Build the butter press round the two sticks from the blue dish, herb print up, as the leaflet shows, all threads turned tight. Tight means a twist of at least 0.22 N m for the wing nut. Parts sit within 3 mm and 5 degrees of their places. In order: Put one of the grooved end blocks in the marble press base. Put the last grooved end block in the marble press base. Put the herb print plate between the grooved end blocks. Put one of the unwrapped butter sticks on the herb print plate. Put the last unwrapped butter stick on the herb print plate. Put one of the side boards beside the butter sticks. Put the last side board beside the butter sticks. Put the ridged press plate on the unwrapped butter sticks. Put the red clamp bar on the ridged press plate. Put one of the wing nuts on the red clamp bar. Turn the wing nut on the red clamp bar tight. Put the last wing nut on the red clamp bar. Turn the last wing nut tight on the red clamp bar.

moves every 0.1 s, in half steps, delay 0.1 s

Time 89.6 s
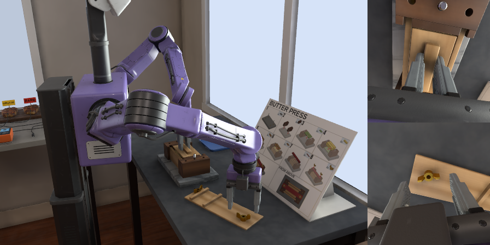C520 R537652479500600500405500532068e474560437 L494644573499600500594501535019e473543641

hold
hold
L499502502
hold
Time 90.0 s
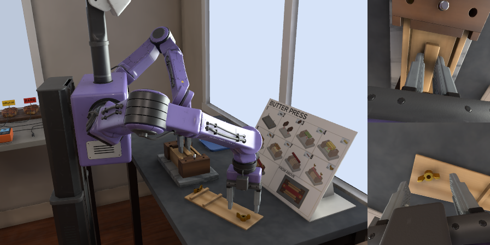C520 R537652479500600500405500532068e474560437 L494646573500600500594501535019e475543640

hold
hold
L500500500500500500513
hold
hold
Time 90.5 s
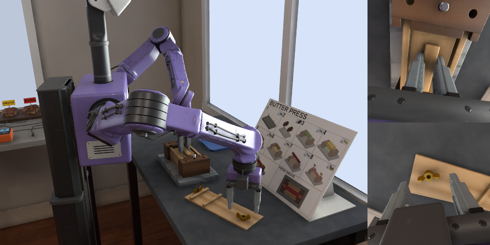C520 R537652479500600500405500532068e474560437 L494646573499600500594501535027e474544640

hold
L502486504e495500509
L505462508e483492520
L522448530e473494542
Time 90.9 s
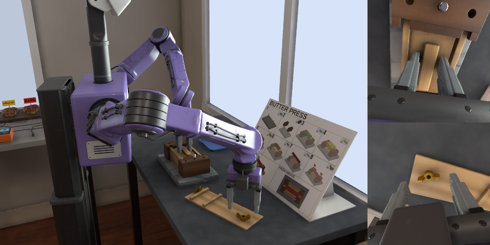C520 R537652479500600500405500532068e474560437 L494645574499600500594501535032e474544640

L547452566e466504564
L571470599e466520580
L587488620500498500500e467534583
L592500630500498500526e471540576
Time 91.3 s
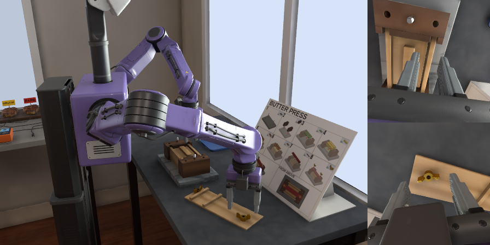C520 R537652479500600500405500532068e474560437 L502638585500600499593501535032e469544650

L593504633e474542566
L593504633e480542556
R500500500 L595504634503498499500e485540545
L595504634e493540535
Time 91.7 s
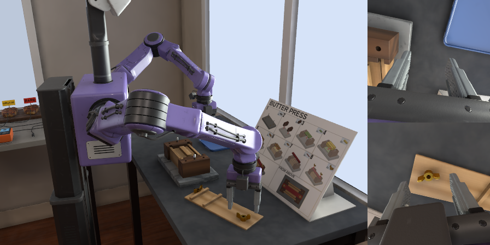C520 R537652479500600500405500532068e474560437 L518638607499600499593501536058e464551662

L596504635e499538525
L595504634e507536516
L596504632e515534507
L596504632501498498500e523538500
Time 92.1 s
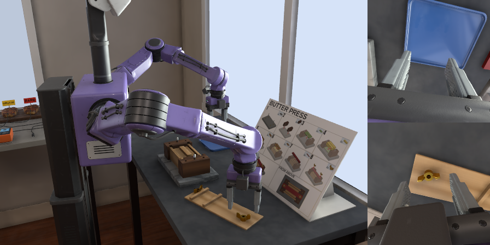C520 R537652479500600500405500532068e474560437 L534639629499600499593501537058e464558667

L596504632e534538490
L596504632e544544482
L597504633e555550467
L588516621
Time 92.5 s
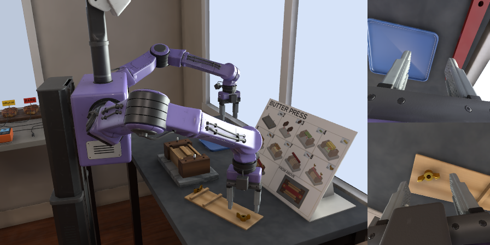C520 R537652479500600500405500532068e474560437 L550639651499600499593501538058e469564666

L575538601
L551556570
L530564539
L514552515
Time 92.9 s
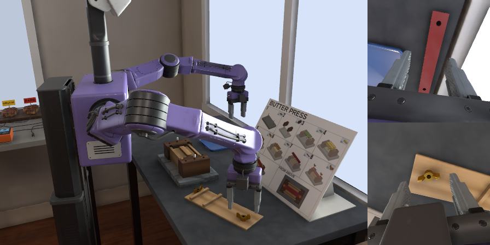C520 R537652479500600500405500532068e474560437 L562645668499600499593502538058e479575659

L506532501
hold
L501504498501498498500
hold
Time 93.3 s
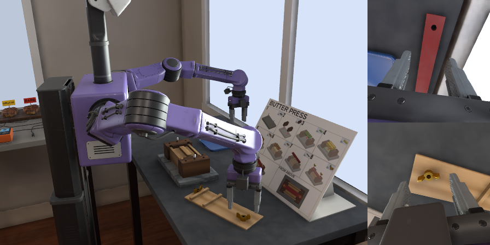C520 R537652479500600500405500532068e474560437 L563651669500600500593501538058e481579657

hold
L500518500500500500491
L500536500500500500488
L500550500
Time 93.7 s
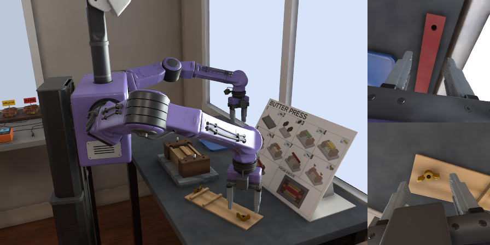C520 R537652479500600500405500532068e474560437 L563652669500600500592500538046e481580657

L502550501
L500546500
L500540500
L500528500
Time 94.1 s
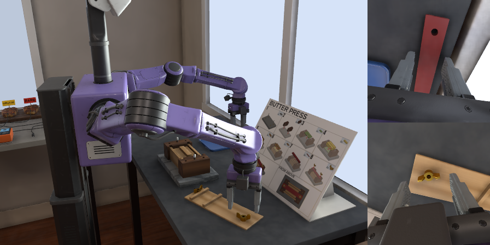C520 R537652479500600500405500532068e474560437 L563661669500600500592500538046e483584656

hold
hold
hold
hold
L498500499500500500460
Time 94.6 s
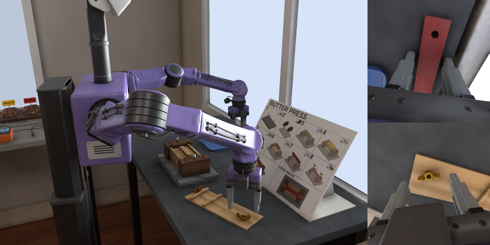C520 R537652479500600500405500532068e474560437 L563663669500600500592500538046e483586655

L500500500500500500460
L500500500500500500468
hold
L498486499
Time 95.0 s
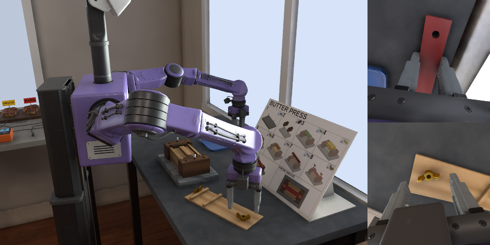C520 R537652479500600500405500532068e474560437 L563663669500600500592500538031e483586655

L498462499
L488434486
L468414460e457426544
L443414431e440416557
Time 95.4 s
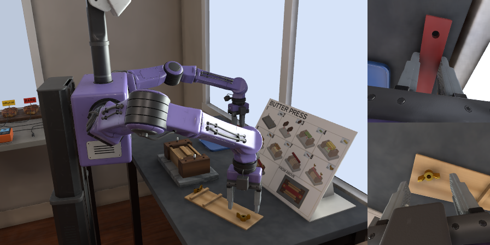C520 R537652479500600500405500532068e474560437 L563658668500600500592500538031e482582657

L420432403
L405454387499502502500
L398468378
L397472375
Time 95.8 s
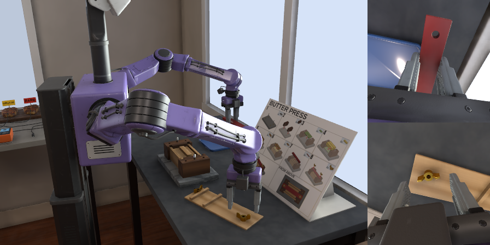C520 R537652479500600500405500532068e474560437 L551646654501600501592499538031e471568666

L396472374499502502500e456456515
L396474374
L396474374
L397472375
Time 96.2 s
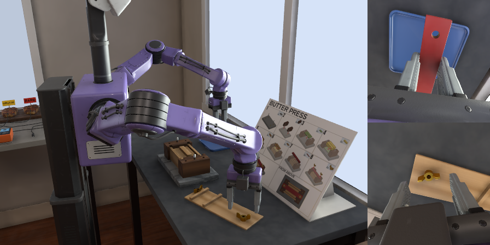C520 R537652479500600500405500532068e474560437 L534642633501600501593499537031e463559669

L397472375499502502500e487456483
L397474375e494458475
L397474375e502456466
L397474375
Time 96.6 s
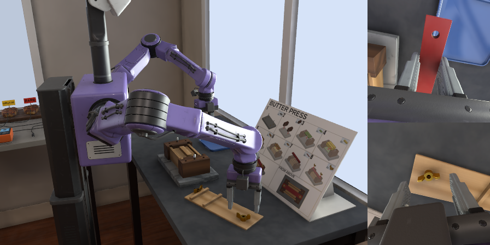C520 R537652479500600500405500532068e474560437 L517637612501600501593499536031e460552666

L396472377
L402476383499502502500
L411484395e513458440
L432500419
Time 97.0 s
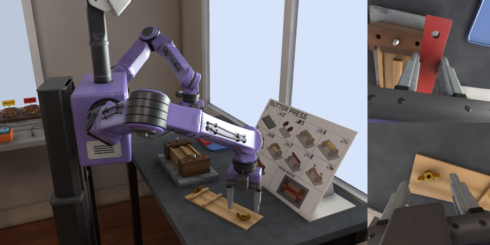C520 R537652479500600500405500532068e474560437 L500632592501600501593499536031e461542657

L458522449
L479530476
L493524491
hold
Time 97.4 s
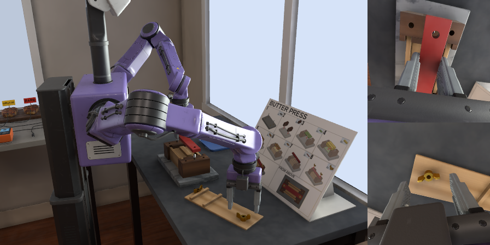C520 R537652479500600500405500532068e474560437 L491634581500600501594500535031e464539650

hold
hold
hold
L500504500
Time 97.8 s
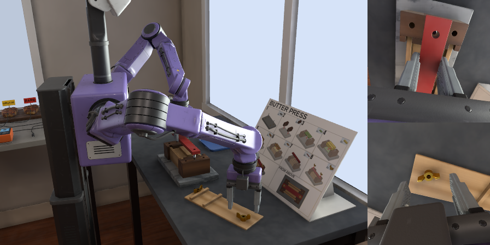C520 R537652479500600500405500532068e474560437 L491636581500600500593500535031e465540649

L501508498
L500512500
L500512500
L500514500
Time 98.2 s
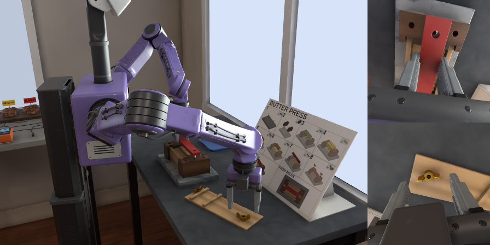C520 R537652479500600500405500532068e474560437 L491637581500600500593500536031e466540649

L500514500
L500514500
L498512499
L498512499
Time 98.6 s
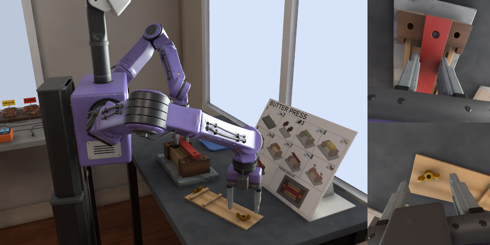C520 R537652479500600500405500532068e474560437 L491640581500600500593500536031e467540648

L500514500
L500514500
L500514500
hold
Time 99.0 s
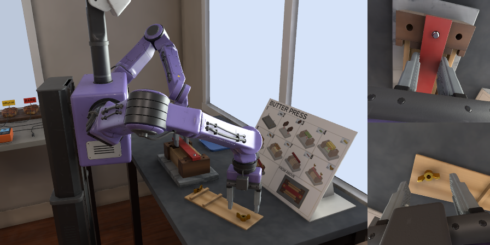C520 R537652479500600500405500532068e474560437 L491642581500600500593500535031e468541647

hold
hold
R500518500500500500488 L500500500500500500513
R500536500
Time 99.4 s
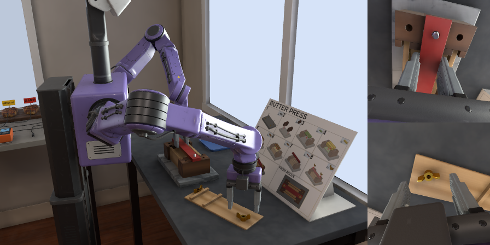C520 R537652479500600500405500532067e474560437 L491643581500600500593500536031e469541647

R500548500
R502546501 L500496500e501504505
R502532501500500500500 L500476500e491498511
L499454502e478490517
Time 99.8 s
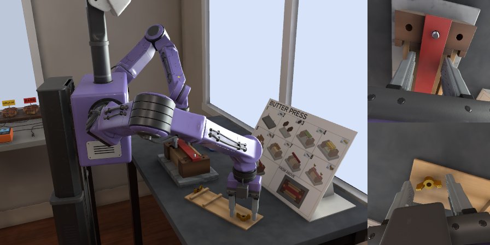C520 R537660479500600500405500532056e477562438 L491642581500600500594500535044e469542647

L499440502
L497440501
L498460499
L500480500
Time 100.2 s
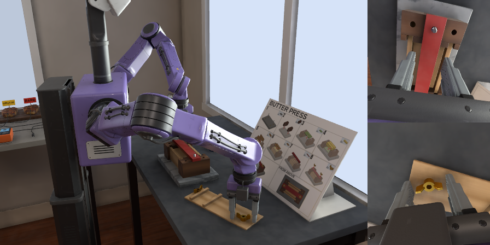C520 R537661479500600500405500532056e478563438 L491633581500600500593500535044e464539650

hold
hold
hold
hold
R498500499500500500460 L507498520
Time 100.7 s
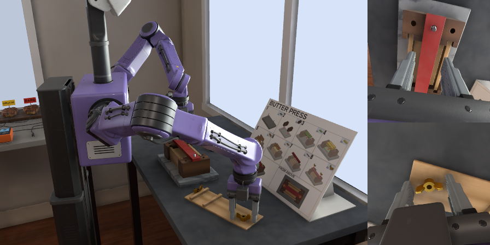C520 R537661479500600500405500532056e478563438 L491632581500600500594500535044e463538650

R500500500500500500460 L517494545
R499500502500500500460 L530488579e465524566
R499500502 L539486605e452536581
L544484625e440544588
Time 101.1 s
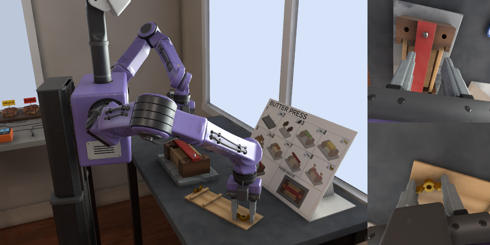C520 R537661479500600500405500532041e478563438 L494631587500600500593500535044e460540656

R500496500 L548482634e436546583
R499474502 L549482637e437548574
R498448508500496500500 L550482638e441548563
R486422531500482500500 L550482638e448548552
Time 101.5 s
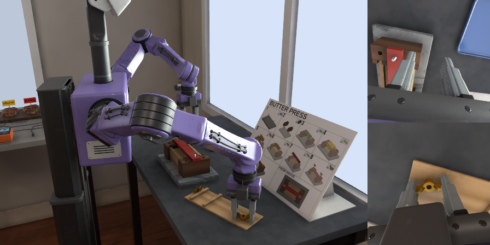C520 R537660479500600500405500532041e477563438 L502628608500600499593501535044e450548670

R473410561500464500500 L551482640e455544543
R457422598499442502500 L551480640e463540534
R444444625499426502500 L551482640
R437462640499416502500 L548484634
